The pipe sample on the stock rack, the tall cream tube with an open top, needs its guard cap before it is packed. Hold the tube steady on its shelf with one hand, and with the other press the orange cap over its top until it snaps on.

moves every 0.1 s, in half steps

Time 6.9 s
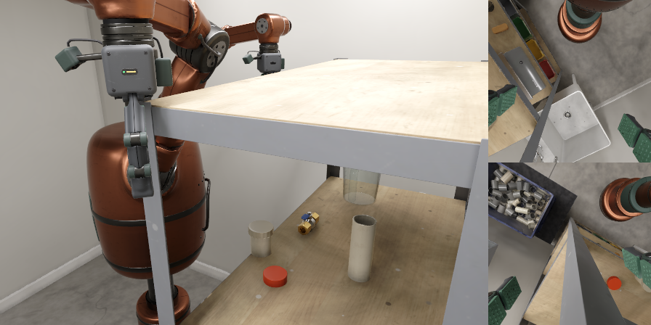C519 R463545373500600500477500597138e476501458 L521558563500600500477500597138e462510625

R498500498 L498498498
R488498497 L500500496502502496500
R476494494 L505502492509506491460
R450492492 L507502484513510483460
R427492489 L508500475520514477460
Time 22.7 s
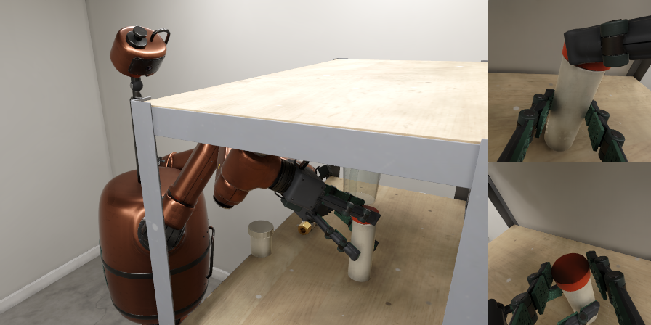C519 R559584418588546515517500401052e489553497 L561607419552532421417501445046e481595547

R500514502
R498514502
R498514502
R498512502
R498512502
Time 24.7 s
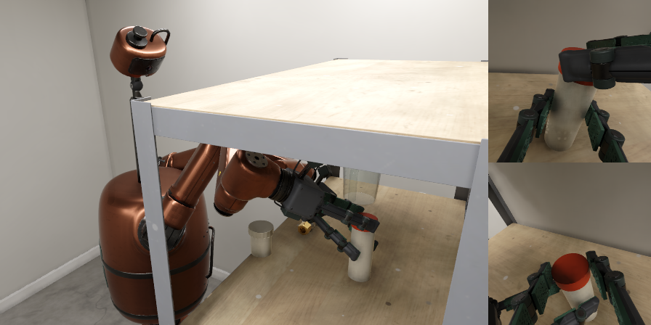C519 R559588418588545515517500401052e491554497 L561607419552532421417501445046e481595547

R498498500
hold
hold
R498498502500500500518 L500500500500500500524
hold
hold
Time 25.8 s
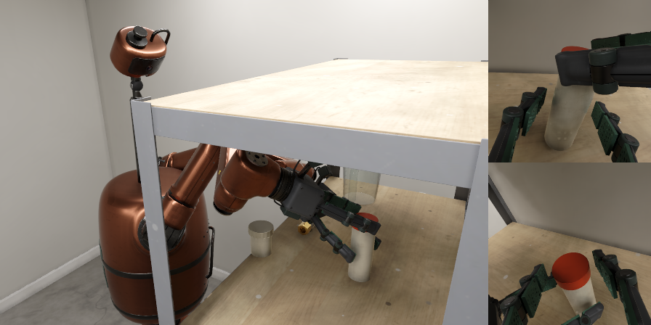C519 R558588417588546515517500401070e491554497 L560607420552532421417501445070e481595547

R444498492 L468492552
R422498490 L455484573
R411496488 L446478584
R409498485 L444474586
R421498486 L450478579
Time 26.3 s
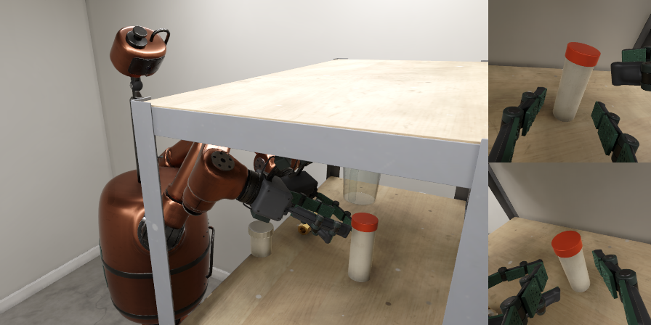C519 R542588415588545515517500401070e485550495 L551603435553531421417501445070e478575564

R433500489 L459482567
R454500493 L472488548
R474500496 L486494527
hold
hold
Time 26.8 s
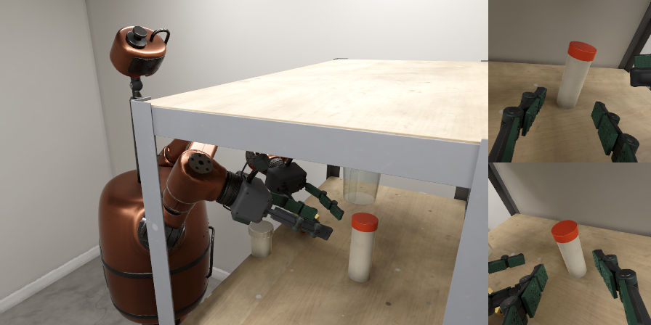C519 R534588413588545515517500401070e482548493 L546602443552532421417501445070e475566574

hold
hold
hold
hold
hold
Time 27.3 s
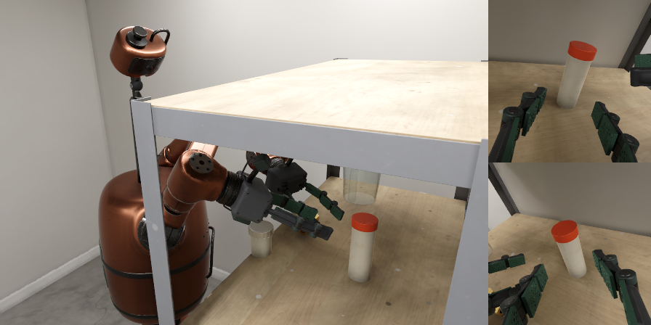C519 R534588413588546515517500401070e482548493 L546602443552532421417501445070e475566574

hold
hold
R498498502
hold
hold
hold
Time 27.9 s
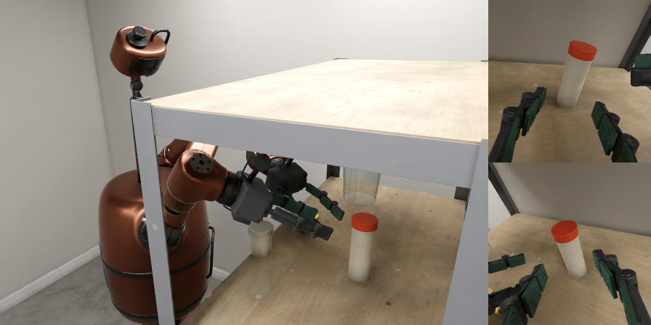C519 R534588413588546515517500401070e482548493 L547602443552532421417501445070e475566574

hold
hold
hold
hold
hold
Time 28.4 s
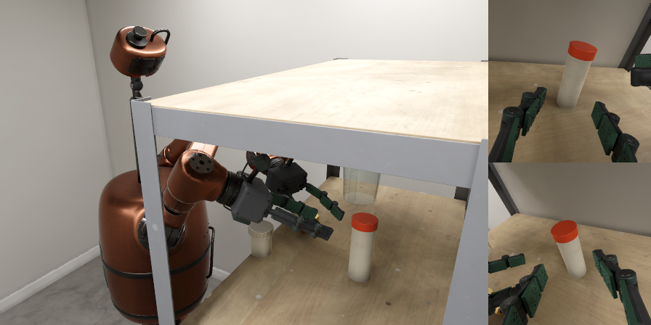C519 R534588413588546515517500401070e482548493 L547602443552532421417501445070e475566574

done
